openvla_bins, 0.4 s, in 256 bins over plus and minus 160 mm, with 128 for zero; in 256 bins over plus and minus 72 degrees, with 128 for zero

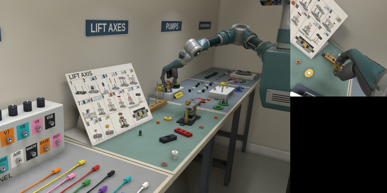R 122 -60 1485, -5 96 27, -89 -16 43, 17, tips 15 31 124, 24 64 125, 5 63 125, -10 42 56, -22 42 51. Base. Camera 504, 5 -96 -27

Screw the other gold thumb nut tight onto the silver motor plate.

129 128 129 128 128 128 8 128 128 128 128 128 128 128 128 128 128 128 128 128 128 128 128 140 124
